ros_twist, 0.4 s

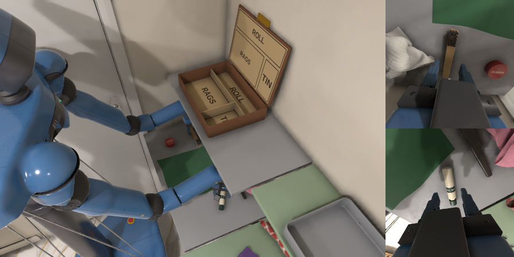R 581 -158 57, 0 0 -100, 86 -51 0, 54. L 600 262 51, -1 0 -100, -100 0 1, 50. Base. Camera 303 -669 1196, 20 63 -75, 93 -36 -5

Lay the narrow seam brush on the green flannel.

right_twist: {linear: {x: 0.001, y: 0.000, z: -0.008}, angular: {x: 0.00, y: 0.00, z: 0.00}}
right_gripper: {position: 0.054}
left_twist: {linear: {x: 0.001, y: 0.000, z: -0.003}, angular: {x: 0.00, y: 0.00, z: 0.00}}
left_gripper: {position: 0.050}
cmd_vel: {linear: {x: 0.000, y: 0.000}, angular: {z: 0.000}}
